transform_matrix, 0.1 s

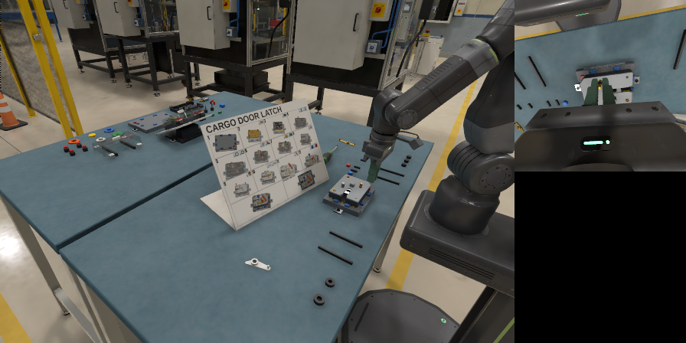R 299 85 99, 0 -1 -100, 6 100 -1, 8. Base. Camera 141 887 553, 51 -69 -52, -80 -60 2
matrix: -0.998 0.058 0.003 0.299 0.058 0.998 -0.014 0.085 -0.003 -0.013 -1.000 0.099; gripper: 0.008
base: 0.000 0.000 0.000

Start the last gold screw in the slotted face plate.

matrix: -0.960 -0.278 0.005 0.304 -0.278 0.960 0.000 0.122 -0.005 -0.002 -1.000 0.097; gripper: 0.000
